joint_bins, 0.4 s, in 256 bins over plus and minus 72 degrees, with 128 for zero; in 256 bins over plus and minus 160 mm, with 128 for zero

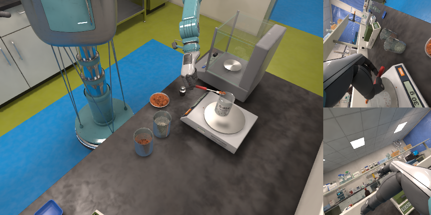R joints 40 41 -29 117 -109 23 -119, 495 -78 486, 9 99 -10, 92 -5 38, 96, tips 15 -12 123, 21 106 124, 4 106 125. L joints -1 70 -8 102 48 -39 -12, 465 500 165, 25 40 -88, -89 46 -5, 1, tips 18 -34 107, 19 -55 108, 7 -45 65. Torso joints 451. Camera 1074 281 780, -64 10 -76, 11 99 4

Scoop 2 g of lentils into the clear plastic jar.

128 128 128 128 128 128 128 255 128 128 128 128 128 128 128 128 128 132 129 125 121 135 132 119 1 128 128 128 128 128 128 128 128 128 128
